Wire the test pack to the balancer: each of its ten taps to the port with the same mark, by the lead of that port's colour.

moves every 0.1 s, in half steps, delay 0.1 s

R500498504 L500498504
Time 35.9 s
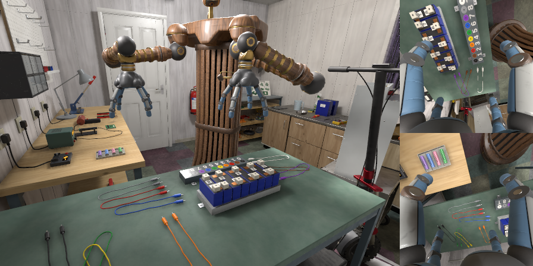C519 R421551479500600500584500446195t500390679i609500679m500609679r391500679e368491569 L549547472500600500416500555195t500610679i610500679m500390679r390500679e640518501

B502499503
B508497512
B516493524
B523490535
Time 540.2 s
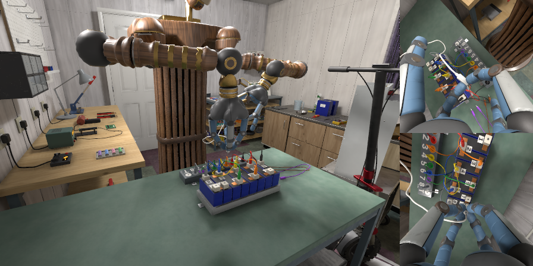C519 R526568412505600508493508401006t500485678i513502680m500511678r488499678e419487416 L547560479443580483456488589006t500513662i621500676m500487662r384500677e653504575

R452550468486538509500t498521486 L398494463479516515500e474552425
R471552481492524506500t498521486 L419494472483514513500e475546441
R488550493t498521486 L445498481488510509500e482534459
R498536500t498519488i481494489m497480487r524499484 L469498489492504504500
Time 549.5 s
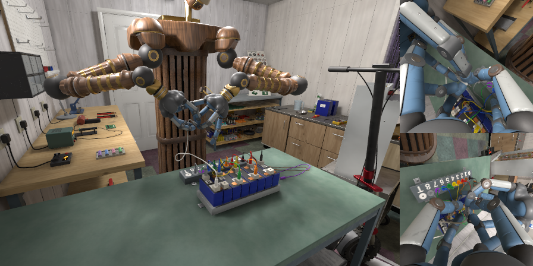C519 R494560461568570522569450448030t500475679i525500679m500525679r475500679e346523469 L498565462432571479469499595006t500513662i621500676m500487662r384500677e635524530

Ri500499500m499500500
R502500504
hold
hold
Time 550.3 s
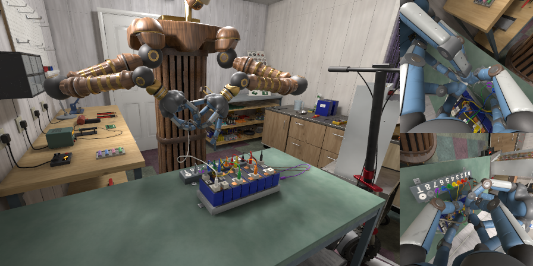C519 R494560461568570522569450448027t500477679i524500679m500524679r477500679e346523469 L498565462432571479469499595006t500513662i621500676m499487662r384500677e635524530

Rt500505500i494500500m500494500r506500500
Rt500505500i494500500m500493500r506500500
Rt500505500i493499499m500493499r506500500
Rt500505500i492499499m500492499r506500500
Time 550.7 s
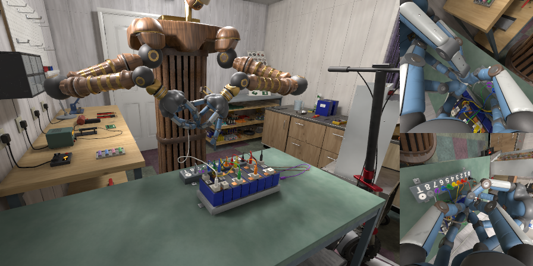C519 R494560461568570522569449448016t500484679i520501680m500519681r483500680e346523469 L498565462432571479469499595006t500513662i621500676m499487662r384500677e635524530

Rt500505499i491499498m500492498r506500499
Rt500505500i491499498m500497499r502500499
Rt500500499i490499498
Ri490499498
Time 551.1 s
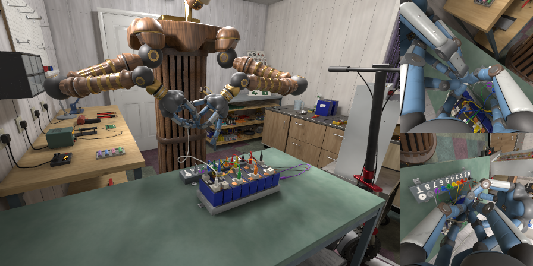C519 R494560461568570522569449448010t500487680i517501681m500516681r486500680e346523469 L498566462432571479469499595006t500513662i621500676m499487662r384500677e635524530

Ri490499497
Rt500505498i489499494m500492496r507500497
Rt500512494i480498487m500482489r517500490
Rt500519489i471498479m500472482r527500482
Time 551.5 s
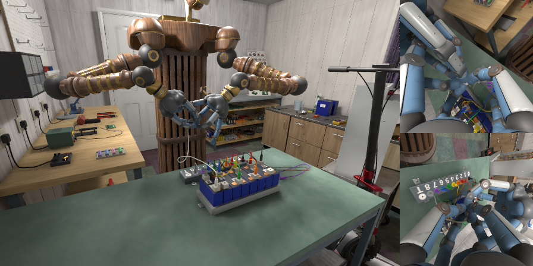C519 R494560461568570522569449448009t500487679i514502681m500516680r486500680e346523469 L498566462432570478469499595006t500513662i621500676m500487662r384500677e635524530

Rt500520488i468498478m500470480r529500480
hold
hold
Lt500495496m501508495
Lt500501500m500501500
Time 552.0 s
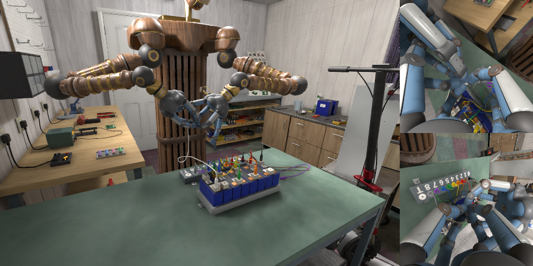C519 R494560461568570522569450448006t500489678i513502680m500515679r487501679e346523469 L498565462432570479469499595006t500513663i621500676m500487662r384500677e635524530

Lm500499500
Lt500502499m500498499
Lt500502499m500498499
Lt500502499m500498499
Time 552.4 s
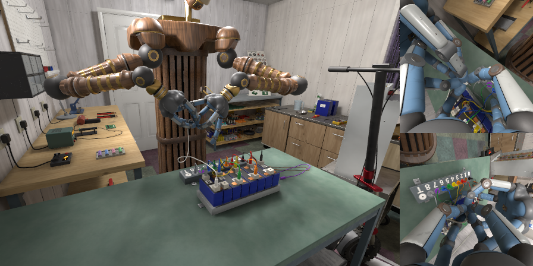C519 R494560461568570522569450448006t500489678i513502680m500515679r487501679e346523469 L498565462432570479469499595011t500515663i621500676m499485663r384500677e635524530

Lt500507499i510500494m501493499r487500494
Lt500507499i518500488m502493500r480500489
Rt500516490i472498482m500474484r525499484 Lt500507500i518500488m502493501r477500486
Rt500514491i476498484m500477486r522499486 Lt500501500i517500488m501497501
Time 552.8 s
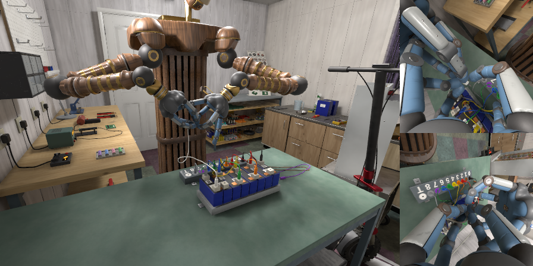C519 R494560461568570522569450448006t500489678i513502680m500515679r487501679e346523469 L498565462433571479469499595024t500522662i625500673m500478662r371500670e635524530

Rt500516490i473498482m500474484r524499484 L502500504i518500487m500500501r488500491
Rt500518489i470498480m500472482r527500482 L508504506t500498500i519500486m500502500r493500494
Rt500519488i469498479m500471481r528500481 L512508505i520500484r495500495
L514510507i519500484
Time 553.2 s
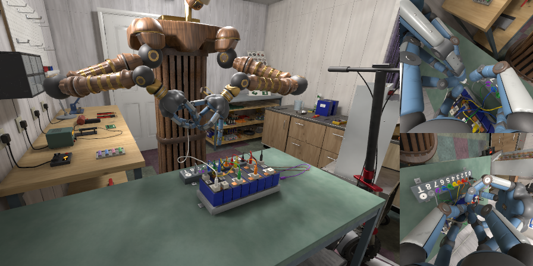C519 R494560461567571521569450448006t500489678i513502680m500515679r487500679e346522468 L499567463433571479469499595025t500522662i633500668m500478663r356500660e635524531

L522518509i518500484
L533528512i516500484
R502504502494494500500t500516490i472498482m500474484r525500484 L549522518i514500485
R500510500482484505500t500513492i477498485m500479487r521500487 L565496523i501500499r499500500e535482562
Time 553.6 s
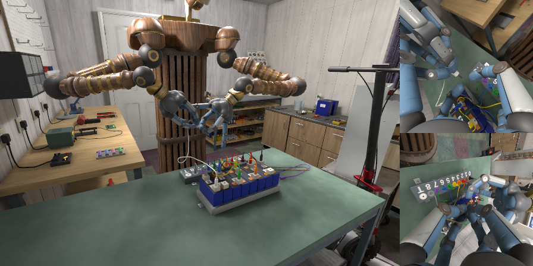C519 R494561461567571521570450449006t500489678i513502680m500515679r487500679e346523468 L505572464433571479469499595024t500522662i650500654m500478662r355500658e637527537

R498520498472472509500 L575466527i496500504
R496530496463462514500t500514491i475499484m500477486r522500486 L575442525i496500504
R496534494459454516500t500516490i473499482m500474484r525500484 L581442524498504496500i497500503
R496534494457450518500t500518489i470499480m500472482r527500482 L593460524494510490500
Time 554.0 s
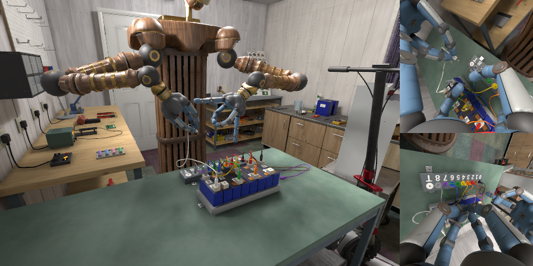C519 R493566460557580519582446480007t500488678i513501680m500515679r487500679e349518462 L521563470433571478469500595024t500522662i646500658m500478662r353500657e645521552

R496536494459446518500i469499479m500471481r528500481 L601488521489518482500e527460567
R496536494463446520500 L607516521487524477500e521464559
R496536494467444522500t500519488e559446429 L611536519485528475500e515474553
R496536494469442521500e565446429 L609542519485530475500e510478552
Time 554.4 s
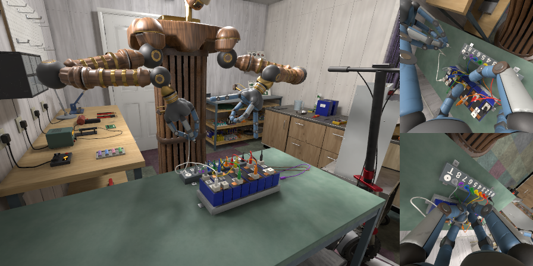C519 R492575457539591513586459530006t500488678i513501680m500514679r487500679e358509448 L544563475440578480483512598024t500522662i646500657m500478662r354500658e651512568

R496536494471442521500e571450433 L611542519487530473500e508478546
R496536494475442523500 L609542521489530472500e506480538
R494534494479440525500 L609542519489532472500e506480536
R496532496481440525500 L609544519489532474500e503478530
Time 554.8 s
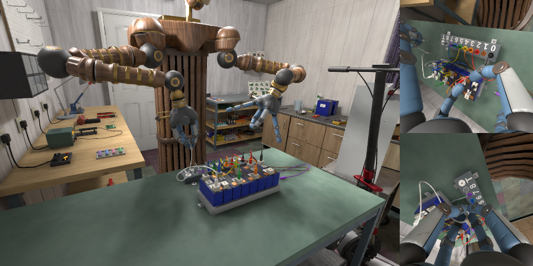C519 R490584455519598506566482573006t500488678i513502680m500514679r487500679e374497434 L568573480451586484510523597024t500522662i646500657m500478662r354500658e652509581

R496536494485444525500 L609544519491532474500e503478526
R494544494489452523500 L609542519493532474500e503478520
R496552496495466514500 L609542519493532474500e503476518
R496558500498486506500 L607542517495534474500
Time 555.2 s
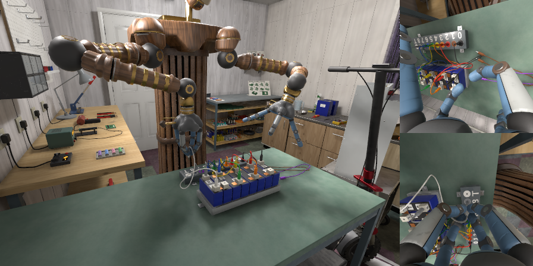C519 R489594453501600500534500594006t500488678i513502680m500514679r487500679e392491424 L593583484464593489538525589024t500522662i646500657m500478662r354500658e653505589

R496546500 L605540519497534474500
R496520502t500516490i472498482m500474483r525500484 L605540517497534474500e502484508
R496502502t500513492i477498485m500479487r521500487 L607542517497534476500e502482504
L607542519499534476500
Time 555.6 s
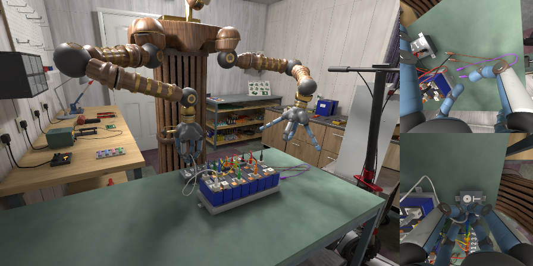C519 R489601453499600500531500595006t500488678i513501680m500514679r487500679e396496423 L618593489479597493564519574024t500522662i646500657m500478662r354500658e653501593

L605542519501534476500
L601540515501534478500e501492488
R498500500 L589534514503530480500
L567524511503522484500
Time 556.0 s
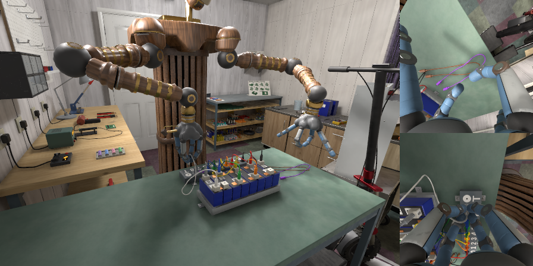C519 R489601453499600500531501595007t500488678i513501680m500514679r487500679e396496423 L642602493492600498583508555024t500522662i646500657m500478662r354500658e653499594

L544516508501516488500
L530510505500512492500
L516506503500506494500
L506502502
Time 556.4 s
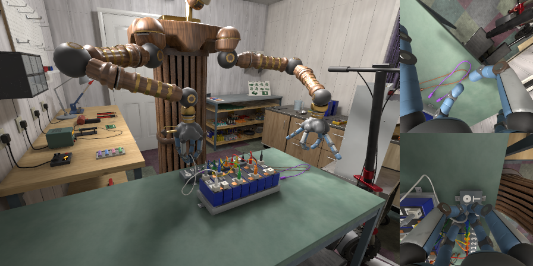C519 R489601453499600500531500595007t500488678i513501680m500514679r487500679e396496423 L652606495499600499590501545024t500522662i646500657m500478662r354500658e653499594

hold
hold
hold
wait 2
R496498500 L494498500
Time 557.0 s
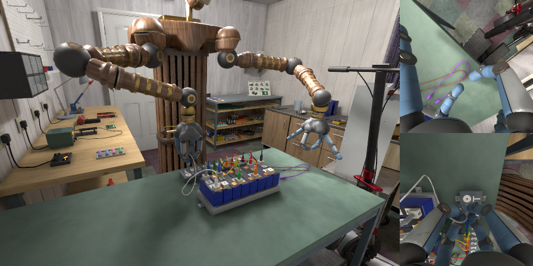C519 R489601453499600500531500595007t500488678i513501680m500514679r487500679e396496423 L652607495500600499590500544024t500522662i646500657m500478662r354500658e653499593

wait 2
L498498500
hold
R496502500
R496514502
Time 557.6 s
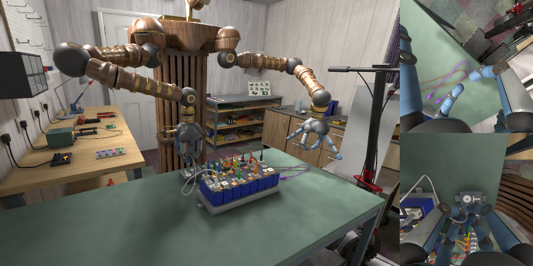C519 R488601453499600500531500595007t500488678i513501680m500514679r487500679e395496423 L652607495500600499590500544024t500522662i646500657m500478662r354500658e653499593

R496526502
R498532502500498498500
R498532504
R498528504
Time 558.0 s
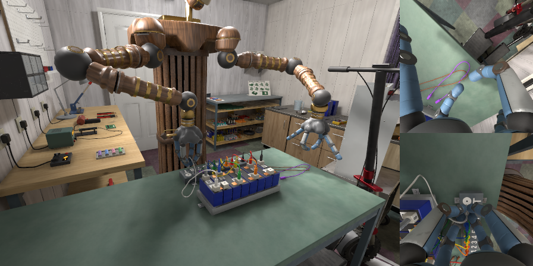C519 R488606453500600500530500595007t500488678i513501680m500514679r487500679e395499423 L652607495500600499590500545024t500522662i646500657m500478662r354500658e653499593

R496522502
R496516500
R498512502
R498510502
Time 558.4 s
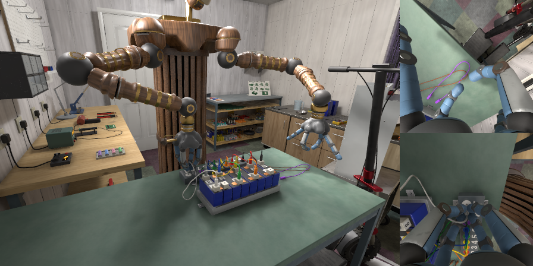C519 R488612453500600500530500595007t500488678i513501680m500514679r487500679e396503423 L652607495500600499590500545024t500522662i646500657m500478662r354500658e653499593

R498508502
R498506500
Rt500515491i475499484m500477486r522500486
R496502500t500516490i473499482m500475484r525500484
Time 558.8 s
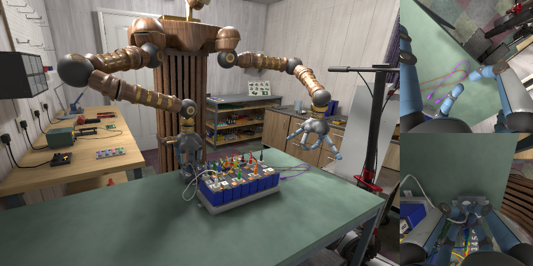C519 R488613454500600500530500595007t500488678i513501680m500514679r487500679e396504424 L652607495500600499590500545024t500522662i646500657m500478662r354500658e653499593

Rt500518489i470499480m500472482r527500482
Rt500519488i469499479m500471481r528500481
R498508500
R496514498
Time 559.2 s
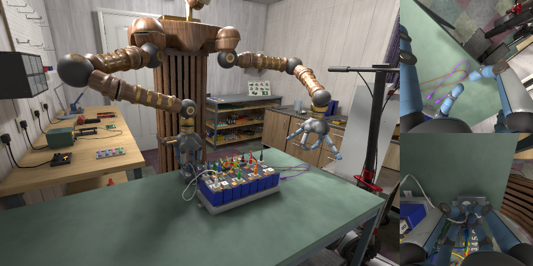C519 R488613454500600500530500595006t500488678i513501680m500514679r487500679e396504424 L652607495500600499590500545024t500522662i646500657m500478662r354500658e653499593

R496518498
R496522500
R498526500
R496528500
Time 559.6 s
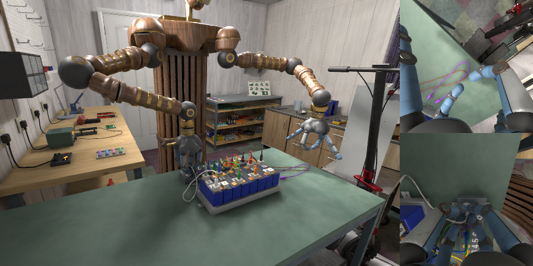C519 R488616454500600500530500595006t500488678i513501680m500514679r487500679e396506424 L652607495500600499590500545024t500522662i646500657m500478662r354500658e653499593

R496528500
hold
hold
R496528500
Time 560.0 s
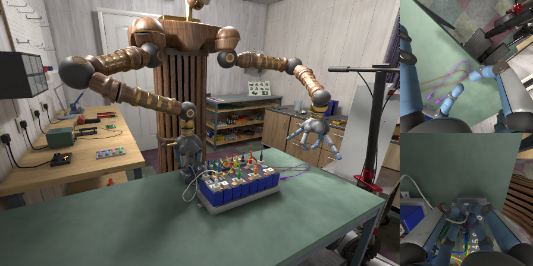C519 R488616454500600500530500595006t500488678i513501680m500514679r487500678e396506424 L652607495500600499590500545024t500522662i646500657m500478662r354500658e653499593

R496526500
R496518500
R496508500
R496504500
R496500500
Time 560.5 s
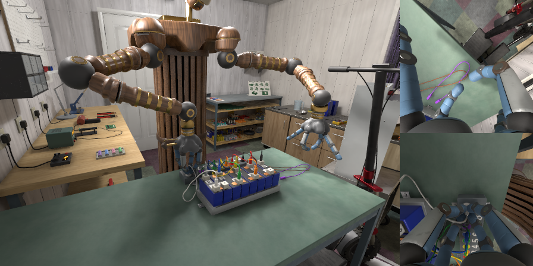C519 R488616454500600500530500595006t500488678i513501680m500514679r487500679e396506424 L652607495500600499590500545024t500522662i646500657m500478662r354500658e653499593

R498498500
R498496500
hold
Rt500514492i476499485m500478487r521500487
Ri477499485m500479487
Rt500515491i474499483m500476485r523500485
Rt500514492i477499485m500479487r521500487 Le501492488
